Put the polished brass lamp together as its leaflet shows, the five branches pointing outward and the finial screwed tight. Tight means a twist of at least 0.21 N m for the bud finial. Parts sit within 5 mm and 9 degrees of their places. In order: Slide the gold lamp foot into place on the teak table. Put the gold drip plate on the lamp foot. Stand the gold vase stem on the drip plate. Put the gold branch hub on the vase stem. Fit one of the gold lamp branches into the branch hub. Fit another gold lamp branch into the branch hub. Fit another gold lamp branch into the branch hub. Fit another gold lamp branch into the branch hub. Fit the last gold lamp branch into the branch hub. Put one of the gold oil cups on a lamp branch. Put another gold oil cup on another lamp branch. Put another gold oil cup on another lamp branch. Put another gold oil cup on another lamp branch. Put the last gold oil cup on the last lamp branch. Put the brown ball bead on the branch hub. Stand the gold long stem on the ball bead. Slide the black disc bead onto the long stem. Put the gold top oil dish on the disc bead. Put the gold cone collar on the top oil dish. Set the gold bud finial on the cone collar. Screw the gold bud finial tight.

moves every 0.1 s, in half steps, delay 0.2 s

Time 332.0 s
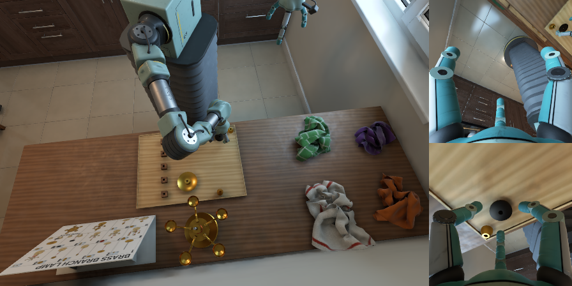C566 R504744365500600500444500583071t500457646i537522646m462522647e472649314 L568649438500600500466500406142t500582647i571459647m429459647e562601508

R496536502t500504495i497498495m504498494e512520511
R499532501t500503500i497499500m503499500
R499526501t500506499i492495498m508496498
Rt500500499i499500498m501500498
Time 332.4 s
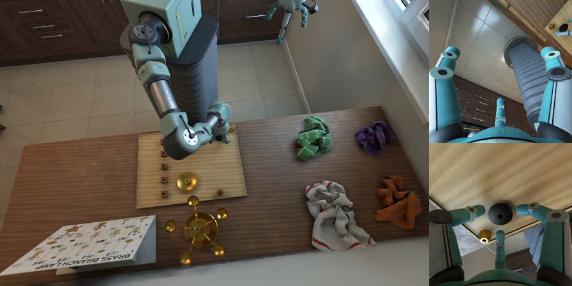C566 R503749365500600500444500583057t500464638i532518638m468518639e473652315 L568649438500600500466500406142t500582647i571459647m429459647e562601508

Rt500500501i497498498m503498498
Rt500504501i493496497m507495497
Rt500506499i491495495m509494495
R494504503t500497499i504502500m496502500
